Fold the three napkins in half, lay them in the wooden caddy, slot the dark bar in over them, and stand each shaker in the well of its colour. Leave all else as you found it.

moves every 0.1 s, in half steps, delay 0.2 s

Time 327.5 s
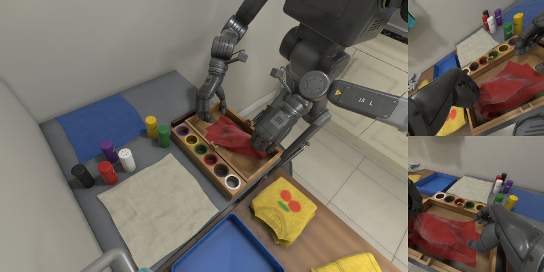C551 R524635380533586462424501435049t514515624i521579625m504579625r487580622l472581610e545611489 L555631352497599515576493565000t515453621i517441626m504447624r488449622l472447609e638566314

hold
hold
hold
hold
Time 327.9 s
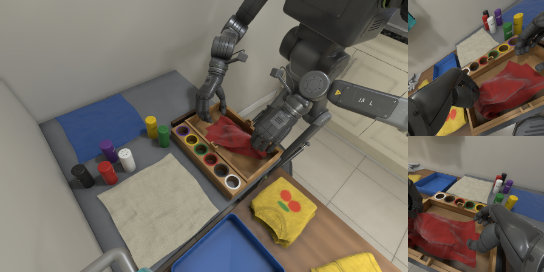C551 R524635380533586462424501435049t514515624i521579625m504579625r487580622l472581610e545611489 L555631352497599515576493565000t515453621i517441626m504447624r488449622l472447609e638566314

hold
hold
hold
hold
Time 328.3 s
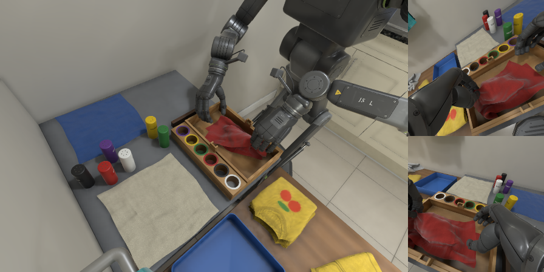C551 R524635380533586462424501435049t514515624i521579625m504579625r487580622l472581610e545611489 L555631352497599515576493565000t515453621i517441626m504447624r488449622l472447609e638566314

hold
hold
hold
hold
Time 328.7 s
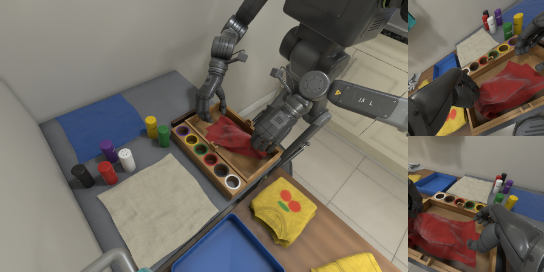C551 R524635380533586462424501435049t514515624i521579625m504579625r487580622l472581610e545611489 L555631352497599515576493565000t515453621i517441626m504447624r488449622l472447609e638566314

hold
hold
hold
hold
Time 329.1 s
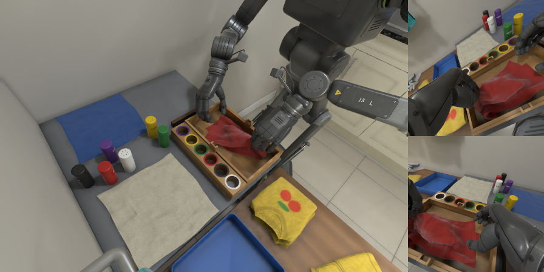C551 R524635380533586462424501435049t514515624i521579625m504579625r487580622l472581610e545611489 L555631352497599515576493565000t515453621i517441626m504447624r488449622l472447609e638566314

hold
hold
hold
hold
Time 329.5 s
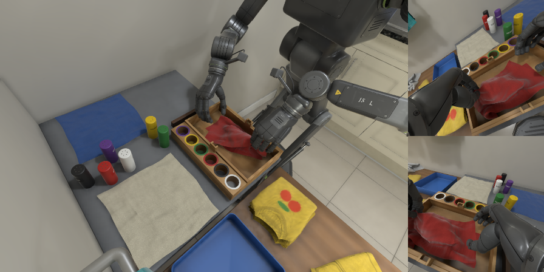C551 R524635380533586462424501435049t514515624i521579625m504579625r487580622l472581610e545611489 L555631352497599515576493565000t515453621i517441626m504447624r488449622l472447609e638566314

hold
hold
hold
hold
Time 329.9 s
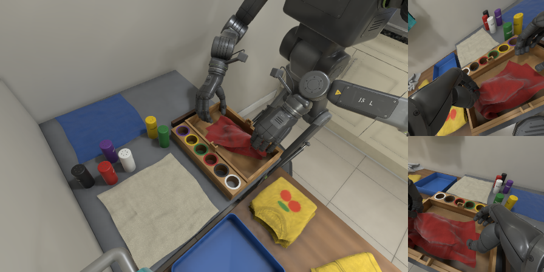C551 R524635380533586462424501435049t514515624i521579625m504579625r487580622l472581610e545611489 L555631352497599515576493565000t515453621i517441626m504447624r488449622l472447609e638566314

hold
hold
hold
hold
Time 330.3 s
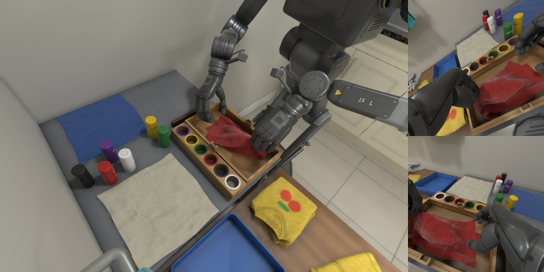C551 R524635380533586462424501435049t514515624i521579625m504579625r487580622l472581610e545611489 L555631352497599515576493565000t515453621i517441626m504447624r488449622l472447609e638566314

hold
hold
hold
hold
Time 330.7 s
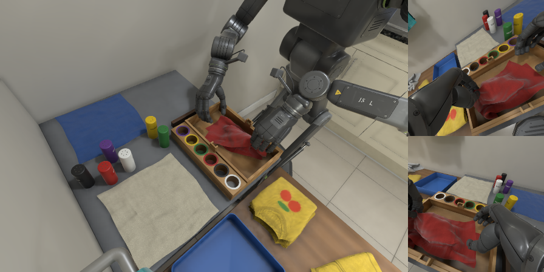C551 R524635380533586462424501435049t514515624i521579625m504579625r487580622l472581610e545611489 L555631352497599515576493565000t515453621i517441626m504447624r488449622l472447609e638566314

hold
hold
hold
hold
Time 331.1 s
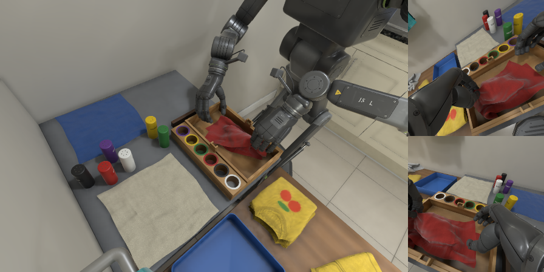C551 R524635380533586462424501435049t514515624i521579625m504579625r487580622l472581610e545611489 L555631352497599515576493565000t515453621i517441626m504447624r488449622l472447609e638566314

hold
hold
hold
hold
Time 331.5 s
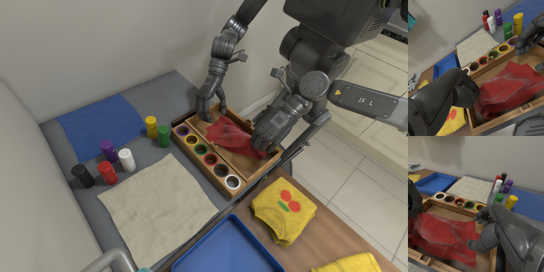C551 R524635380533586462424501435049t514515624i521579625m504579625r487580622l472581610e545611489 L555631352497599515576493565000t515453621i517441626m504447624r488449622l472447609e638566314

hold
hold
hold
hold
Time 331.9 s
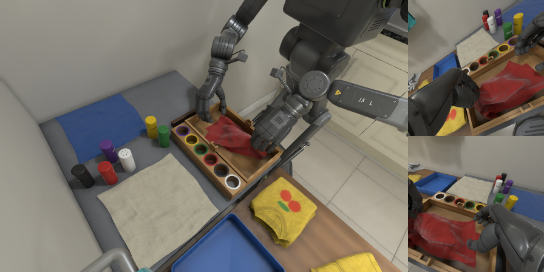C551 R524635380533586462424501435049t514515624i521579625m504579625r487580622l472581610e545611489 L555631352497599515576493565000t515453621i517441626m504447624r488449622l472447609e638566314

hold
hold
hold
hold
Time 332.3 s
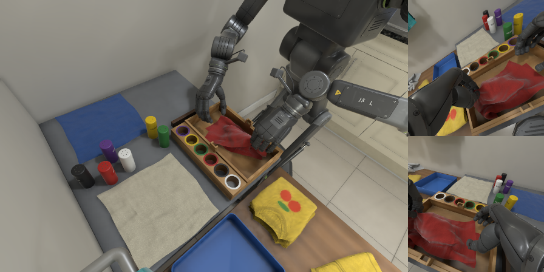C551 R524635380533586462424501435049t514515624i521579625m504579625r487580622l472581610e545611489 L555631352497599515576493565000t515453621i517441626m504447624r488449622l472447609e638566314

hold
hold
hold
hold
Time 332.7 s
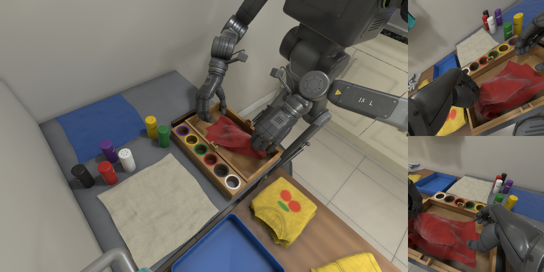C551 R524635380533586462424501435049t514515624i521579625m504579625r487580622l472581610e545611489 L555631352497599515576493565000t515453621i517441626m504447624r488449622l472447609e638566314

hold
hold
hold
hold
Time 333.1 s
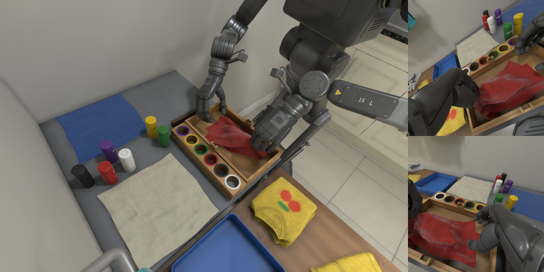C551 R524635380533586462424501435049t514515624i521579625m504579625r487580622l472581610e545611489 L555631352497599515576493565000t515453621i517441626m504447624r488449622l472447609e638566314

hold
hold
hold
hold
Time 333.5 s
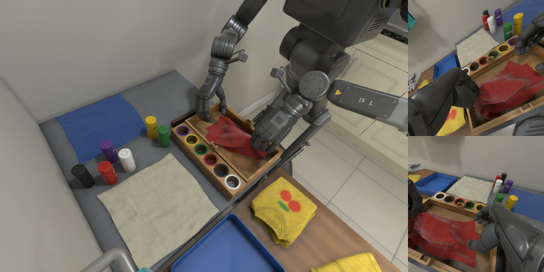C551 R524635380533586462424501435049t514515624i521579625m504579625r487580622l472581610e545611489 L555631352497599515576493565000t515453621i517441626m504447624r488449622l472447609e638566314

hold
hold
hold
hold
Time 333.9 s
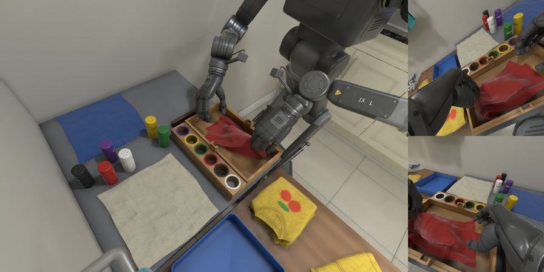C551 R524635380533586462424501435049t514515624i521579625m504579625r487580622l472581610e545611489 L555631352497599515576493565000t515453621i517441626m504447624r488449622l472447609e638566314

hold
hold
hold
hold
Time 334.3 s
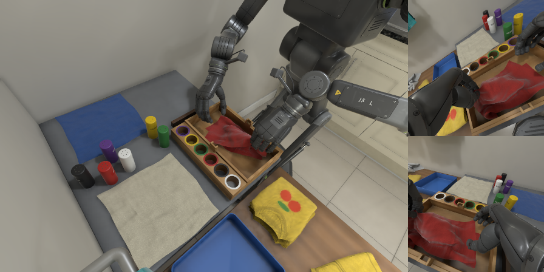C551 R524635380533586462424501435049t514515624i521579625m504579625r487580622l472581610e545611489 L555631352497599515576493565000t515453621i517441626m504447624r488449622l472447609e638566314

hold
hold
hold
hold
